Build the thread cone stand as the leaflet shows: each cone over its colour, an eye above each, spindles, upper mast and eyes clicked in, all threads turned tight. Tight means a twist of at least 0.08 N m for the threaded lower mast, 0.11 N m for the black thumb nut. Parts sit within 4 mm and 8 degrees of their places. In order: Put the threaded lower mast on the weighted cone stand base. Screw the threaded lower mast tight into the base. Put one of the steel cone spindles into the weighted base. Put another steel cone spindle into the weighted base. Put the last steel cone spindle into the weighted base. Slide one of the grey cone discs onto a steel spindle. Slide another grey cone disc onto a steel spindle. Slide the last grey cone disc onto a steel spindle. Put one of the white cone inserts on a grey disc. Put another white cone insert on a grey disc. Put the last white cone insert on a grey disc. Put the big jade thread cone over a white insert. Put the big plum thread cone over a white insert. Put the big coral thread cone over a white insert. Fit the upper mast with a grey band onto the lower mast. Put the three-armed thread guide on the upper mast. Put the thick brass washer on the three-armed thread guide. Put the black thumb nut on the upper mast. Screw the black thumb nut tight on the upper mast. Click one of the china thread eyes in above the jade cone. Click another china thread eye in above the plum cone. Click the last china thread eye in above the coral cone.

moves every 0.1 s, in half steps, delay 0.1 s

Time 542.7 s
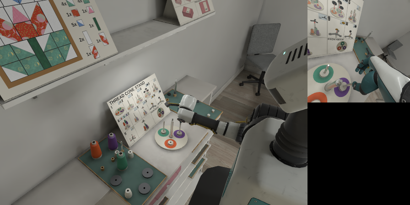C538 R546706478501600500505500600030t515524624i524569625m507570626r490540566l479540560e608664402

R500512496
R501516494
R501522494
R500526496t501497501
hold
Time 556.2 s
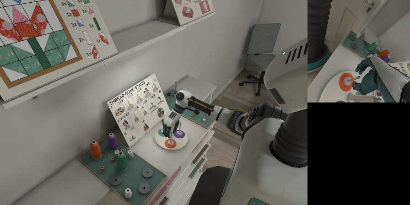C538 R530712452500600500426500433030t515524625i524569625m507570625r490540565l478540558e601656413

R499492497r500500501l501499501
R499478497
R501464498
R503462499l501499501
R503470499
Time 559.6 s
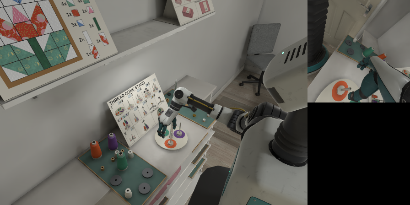C538 R522701443500600500425500433076t515497624i524588625m506588625r490540566l479539560e601656412

R439512405500510500500t500508500
R443526406500512500500t500504500
R447532408500512500500
R448536406500510500500
R449536407500510500500
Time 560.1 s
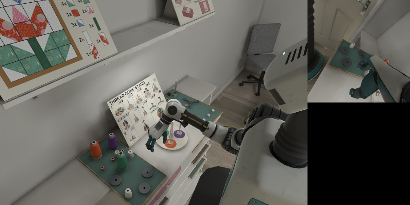C538 R508708420500600500420500440068t515505624i524588625m506588625r490540566l479539560e591672394

R452534411500510500500
R458534421500510500500
R464536434500508500500
R476540454
R488540477502502501500
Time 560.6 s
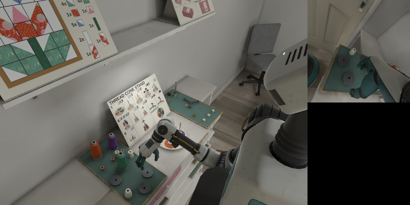C538 R499717402500600499416500446068t515505624i524588625m506588625r490540566l479539560e580680372

R498532492
R499516497
hold
hold
hold
hold
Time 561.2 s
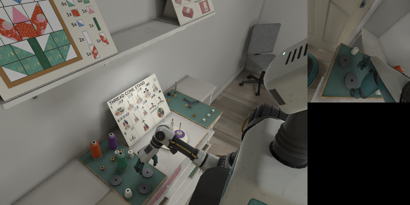C538 R498722401500600500415500447068t515505624i524588625m506588625r490540566l479539560e580681370

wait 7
R499516502
R500532504
R500542504498502499500
R501538503
R500532500500500500500
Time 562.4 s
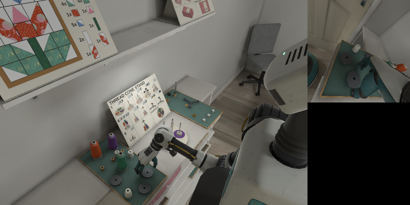C538 R498729402500600499415500447068t515505624i524588625m506588625r490540566l479539560e579680370

R501522498
R499510497
R499502497
hold
Rt500505500i500495500m501495500
hold
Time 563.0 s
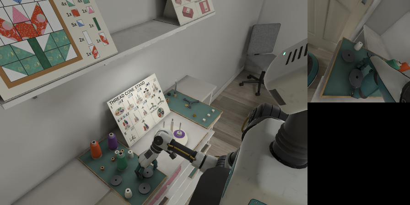C538 R498732403500600500415500447068t515505624i524588625m506588625r490540566l479539560e579681370

Rt500505500i500495500m500495500
R501500498t500505500i500495500m500495500
Rt500505500i500495500m500495500
Ri500495500m500495500
Rt500499500i501500500m500495500
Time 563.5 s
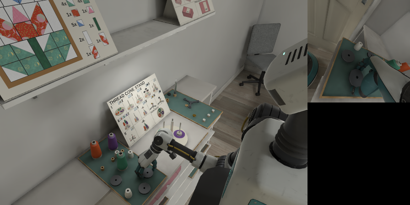C538 R498732402499600499415499447055t515512624i524580625m506583625r490540566l479539560e579681370

Ri500501500m500495500
Rm500495500
Rm500495500
Rm500495500
Rt500502500i500499500m500499500
Rt500507500i500497500m500497499r500500499l500500499
Rt500512499i500495500m500495499r500500497l500500497
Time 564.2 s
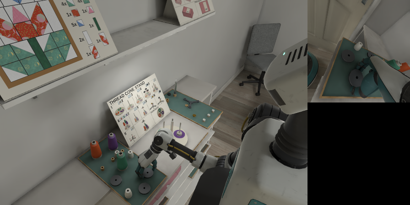C538 R498732402500600500415499447054t515511624i524580625m507581625r490540566l479539560e579681370

Rt500513499i499494500m500494499l501500497
Ri499494499m500494499r500500497
Ri499493499m500493499r500500497l501501497
Rt501512499
Rr500500497l500500498
Rr500501497l500500498
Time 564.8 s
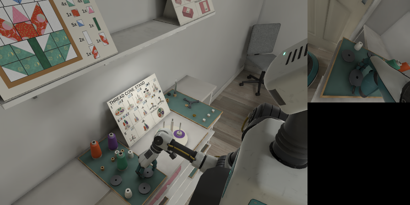C538 R498732402500600500415500447051t515513624i524579625m507580625r490540561l479540554e579681370

R499488502
R501466505500502500500
R505444528500506500500r500501498l500501498
R515438559500512500500
R519440587500516500500
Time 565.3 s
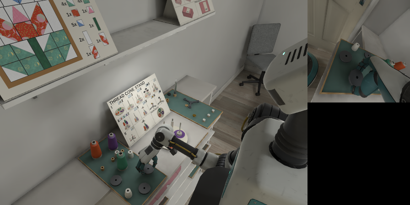C538 R499724408500600500413500450051t515513624i524579625m507579625r490541557l478541552e582679375

R524446603500520500500r500501499l500501499
R524448608500520500500
R524448611500522500500
R525448609502520501500r499501499
R525448609502520501500
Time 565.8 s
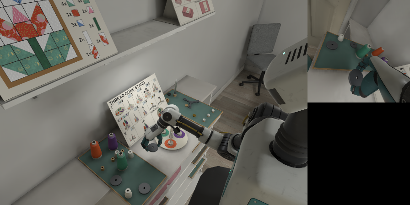C538 R505712435500600500406500466051t515513624i524579625m507579625r490542556l478541551e590670397

R525450609502520501500
R525450609500522500500
R531454607500522500500
R536460603500520500500
R543472594502516501500
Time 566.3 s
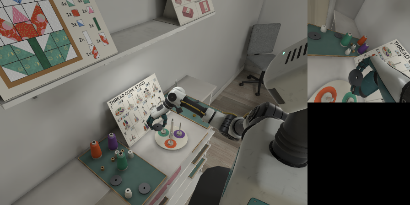C538 R513701462500600499401500483051t515513624i524579625m507579625r490543556l478542551e593657413

R546488577502510501500
R543508554
R527524529501502498500
R512526511
R502512501
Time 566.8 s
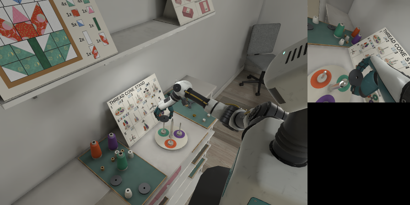C538 R521704475500600500401500488051t515513624i524579625m507579625r490543556l478542551e593652417

hold
R502496497
hold
hold
hold
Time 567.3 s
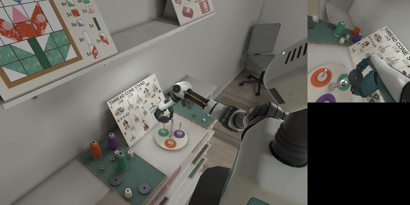C538 R521704475500600500401500488051t515513624i524579625m507579625r490543556l478542551e593653417

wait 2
R498500496
R496506495
R498508496
R499506497
R501506498
R500508496
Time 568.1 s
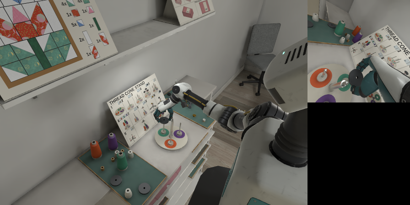C538 R520706475500600500401500488051t515513624i524579625m507579625r490543556l478542551e591653416

R500508496
R500506496
hold
R501498498
Rt499513499i500495500
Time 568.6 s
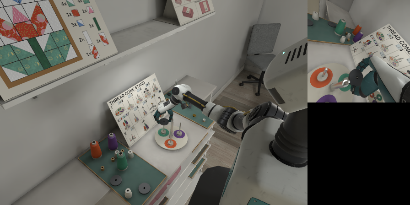C538 R521708475500600500401500488051t515513624i524579625m507579625r490543556l478542551e591654416

hold
hold
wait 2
R500496496
hold
Rt501512498m499494499
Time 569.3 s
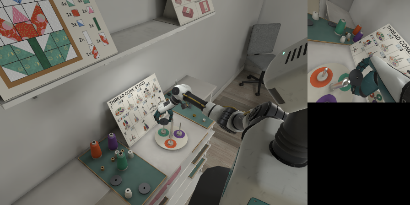C538 R521708474500600500401500488051t514513625i524579626m507580625r490543556l478542551e591654416

hold
hold
R501512498
R501530498
R500550496
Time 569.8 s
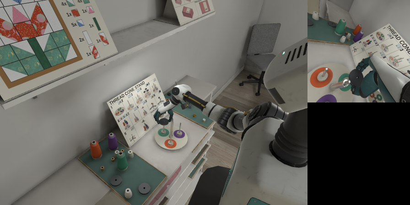C538 R521710475500600500401500488051t515513624i524579626m506580625r490543556l478542551e590655415

R499556497
R499556497
R499548497
R500538496
R500526496
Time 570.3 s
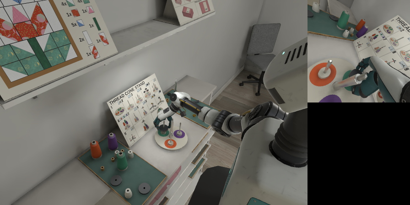C538 R521724474500600500401500488051t515513624i524579626m506580625r490543556l478542551e583657413

hold
R501500498
R501496498
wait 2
Rt500506500i499497500m500497500
Rt500501500i500500501m500499500
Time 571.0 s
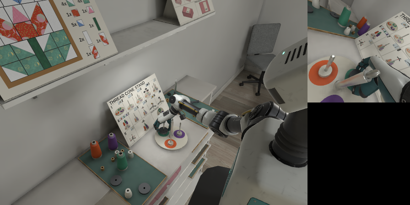C538 R521727474500600500401500488051t515513624i524579626m506580626r490543556l478542551e581657413

Rt500498500i500502500m500502500
Rt500496500i500504500m500504500
Rt500493500i500508499m500508500r500499502l500499501
Rr501497503l501498505
Rt500497500m500504499r500498506l500499504
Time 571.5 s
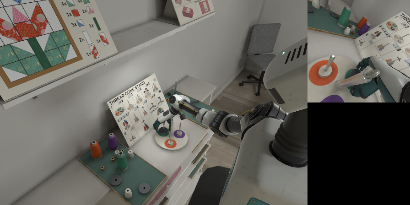C538 R521727474500600500401500488066t515506624i524587625m506587626r490541558l478540552e581657413

Ri500501500r500499504l501498504
Rm501500500r500500503l501499504
R501494498r500500502l501499504
R501482498r500500502l500501503
R501460498r500500502l500500501
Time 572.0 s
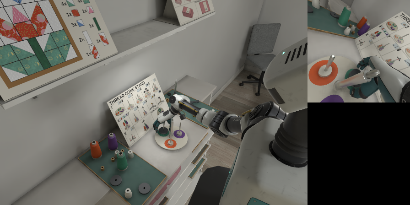C538 R521726475500600500401500488067t515506624i524588625m507588625r490540563l479539559e582657413

R500432496r500500502l500500501
R500408496r500500502
R492406486500502500500
R476418473499504502500
R453452453499508502500
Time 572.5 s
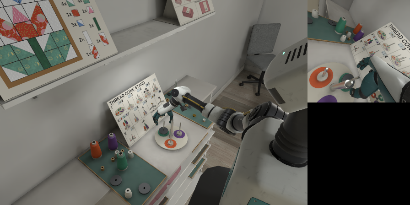C538 R519708473500600501401500489067t515506624i524588625m507588625r490540566l478539560e591655415

R432490438500512500500
R422522423498516499500
R424532415500518500500
R441532406500518500500
R458532396500518500500
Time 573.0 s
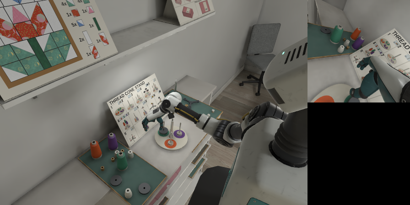C538 R502711455500600500400500502067t515506624i524588625m507588625r490540566l478539560e584667402

R477530390500516500500
R492528385502516501500
R502524388502516501500
R504524392500516500500
R502522404500514500500
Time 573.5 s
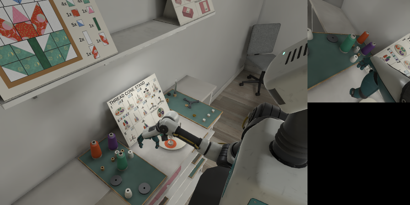C538 R500718428500600500401500516067t515506624i524588625m507588625r490540566l478539560e586679377

R502518420500512500500
R500512443500508500500
R501504470
hold
hold
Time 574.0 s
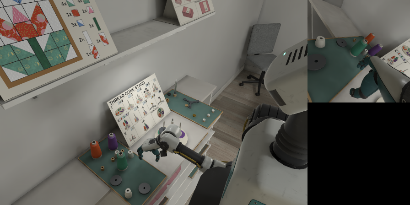C538 R500721416499600501402499522067t515506624i524588625m507588625r490540566l478539560e586682364

hold
R498498499
hold
R497500498
hold
hold
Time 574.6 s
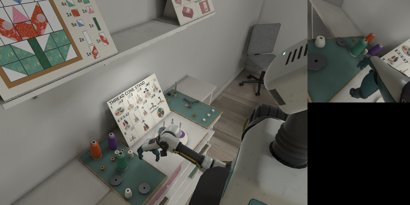C538 R500722416500600500402500522067t515506624i524588625m507588625r490540566l478539560e585682364

hold
hold
B498506500
B494517500
R499496495 B489529500
B485538500
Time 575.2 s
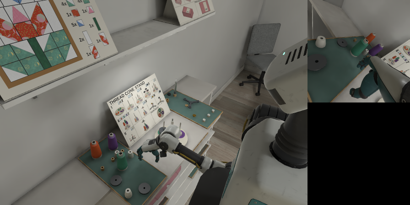C538 R499722413500600500402500522067t515506624i524588625m507588625r490540566l478539560e584682357

B483544501
B482546501
B483544500
B485539500
B489530500
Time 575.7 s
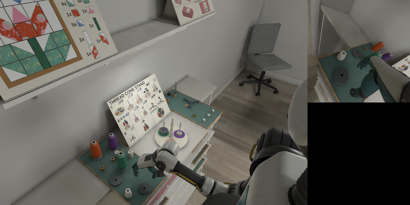C538 R495721387500600501402499522067t515506624i524588625m507588625r490540566l478539560e581682334

B492519500
hold
hold
hold
hold
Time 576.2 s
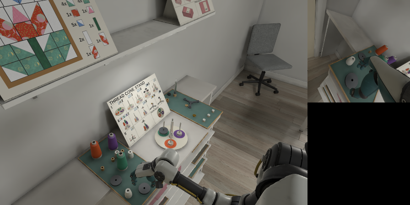C538 R495722381500600501402499522067t515506624i524588625m507588625r490540566l478539560e581682329

hold
hold
R500496496
hold
hold
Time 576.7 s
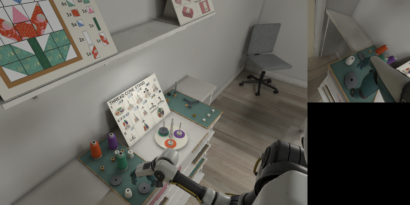C538 R495722381500600501402500522067t515506624i524588625m507588625r490540566l478539560e581682329

hold
R498498499
hold
hold
R499514497
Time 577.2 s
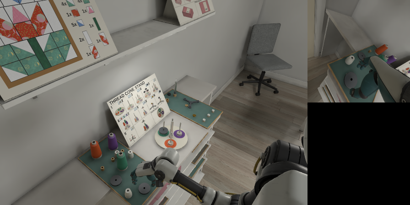C538 R495722381500600500402500522067t515506624i524588625m507588625r490540566l478539560e581682329

R501530498
R501540498
R498538499
R498532499
R499522497
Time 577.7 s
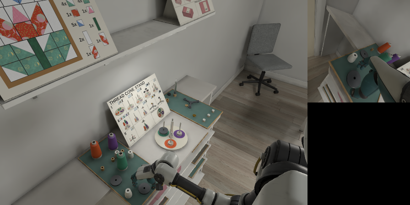C538 R495730381500600500402500522067t515506624i524588625m507588625r490540566l478539560e581682328

R499510497
hold
hold
Rt501506500i500495500m500495500
hold
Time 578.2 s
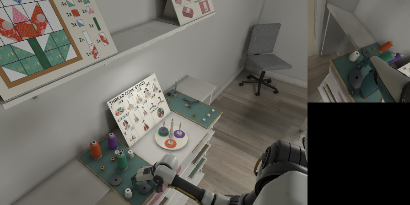C538 R495732381500600500402500522066t515505624i524587625m507587626r490540566l478539560e580682328

Rt500506500i500495500m500495500
Rt500506501i500495500m500495500
Rt500506501i500495500m500495500
Rt500506500i500495500m500495500
Rt501500500i500495500m500495500
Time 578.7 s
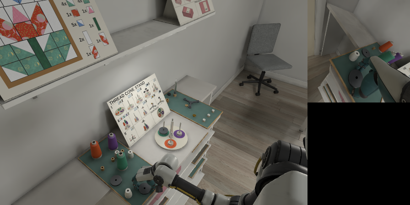C538 R495731381500600500402500522057t514507625i524578625m507579626r490540566l478539560e580682328

Ri500495500m500494500
Ri500495500m500494500
Ri500495500m500494500
Rt500501500i500495500m500500499
Rt500504500i500499500m500498499
Rt501509500i499498499m500497499r500500499l500500499
Rt501513500i499496499m500494499r500500497l501500497
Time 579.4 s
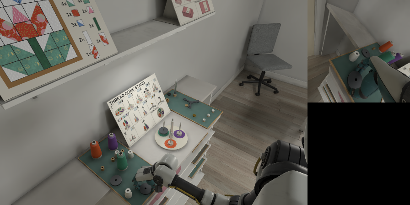C538 R494732381500600500402500522052t515505624i524572626m507573625r490540566l478539560e580682328

Rt501515500i499495499
Ri499494499m499494499r500500497l501501497
Rr500500497l501501497
Rm500494498
Rr500500497l500500498
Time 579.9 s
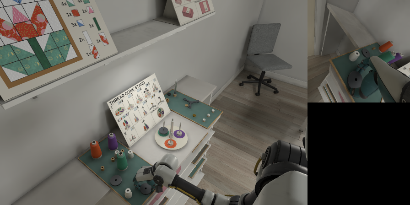C538 R495732381500600500402500522050t515506624i523571625m506572625r490540561l479540555e580682328

hold
R502490501500502500500i500495499r500501497l500500498
R504470505
R514450524500504500500
R528442553499510502500t500510499i499494500m500493500r499501499l500501499
R540442580500514500500t500508499i500493500m500493500
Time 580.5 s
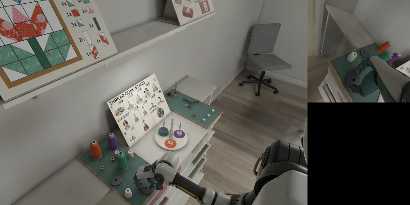C538 R496726384500600500403500524032t516519624i523566624m506566624r490541557l479540552e584681333

R547450591500516500500t499503500i500499501m500499502r500499509l500499507
R532466564t499503501i501498501m500497502
Rt500502501i500497501m500497501
Rt500504500i500495500m500495500
Rt500506500i500494500m500494500
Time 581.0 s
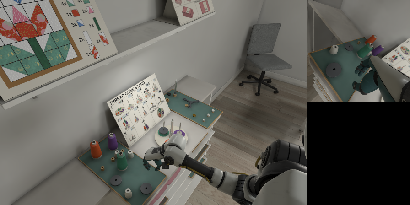C538 R504718399500600500405500532019t515526625i524561626m507559626r490540566l478539559e591677346

Rt500506500i500494500m500494500
Rt500505500i500494500m500494500
Rt500505500i500494500m500495500
Rt500505500
Rt500505500
